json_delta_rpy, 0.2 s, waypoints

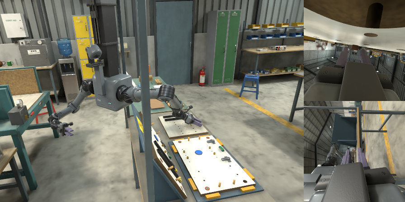R 380 -85 44, 0 100 0, 20 0 -98, 24. L -293 668 39, -47 75 -47, -85 -53 0, 39. Base. Camera 1062 1237 821, -73 -57 -37, -60 80 -4

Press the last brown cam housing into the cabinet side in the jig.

{"right": {"position": {"x": 0.1, "y": 0.0, "z": 0.0}, "rotation": {"roll": 0.4, "pitch": -0.1, "yaw": 0.0}}, "left": {"position": {"x": 0.1, "y": 0.0, "z": -0.1}, "rotation": {"roll": -0.1, "pitch": 0.5, "yaw": -0.2}, "grip": 0.00}, "base": {"forward": -0.1, "left": 0.1, "turn_left": 0.0}}
